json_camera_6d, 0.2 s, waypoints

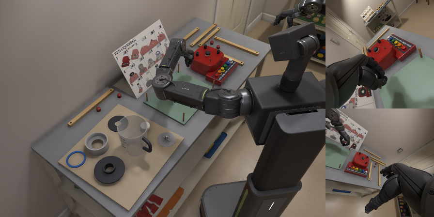R 566 -377 1361, 2 67 74, -47 -65 60, 81, tips 13 -10 103, 18 89 104, 3 90 105, -11 90 102, -24 88 86. L 147 -256 1638, 2 67 74, -59 60 -53, 9, tips 12 -28 104, 19 -49 105, 5 -52 105, -8 -36 47, -18 -35 43. Base. Camera 2051, -1 -67 -74
{"right": {"position": [0.566, -0.377, 1.361], "rotation": [-0.882, 0.359, -0.305, -0.471, -0.649, 0.597], "gripper": 0.081, "thumb": [0.013, -0.010, 0.103], "index": [0.018, 0.089, 0.104], "middle": [0.003, 0.090, 0.105], "ring": [-0.011, 0.090, 0.102], "little": [-0.024, 0.088, 0.086]}, "left": {"position": [0.147, -0.256, 1.638], "rotation": [0.805, 0.430, -0.408, -0.593, 0.603, -0.534], "gripper": 0.009, "thumb": [0.012, -0.028, 0.104], "index": [0.019, -0.049, 0.105], "middle": [0.005, -0.052, 0.105], "ring": [-0.008, -0.036, 0.047], "little": [-0.018, -0.035, 0.043]}, "base": [0.000, 0.000, 0.000]}

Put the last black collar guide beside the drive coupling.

{"right": {"position": [0.566, -0.377, 1.361], "rotation": [-0.882, 0.358, -0.307, -0.471, -0.649, 0.598], "gripper": 0.081, "thumb": [0.013, -0.010, 0.103], "index": [0.018, 0.089, 0.104], "middle": [0.003, 0.090, 0.105], "ring": [-0.011, 0.090, 0.102], "little": [-0.024, 0.088, 0.086]}, "left": {"position": [0.208, -0.287, 1.666], "rotation": [0.693, 0.529, -0.489, -0.720, 0.525, -0.453], "gripper": 0.000, "thumb": [0.012, -0.038, 0.101], "index": [0.019, -0.045, 0.104], "middle": [0.005, -0.046, 0.103], "ring": [-0.008, -0.036, 0.047], "little": [-0.018, -0.034, 0.044]}, "base": [0.000, 0.000, 0.000]}
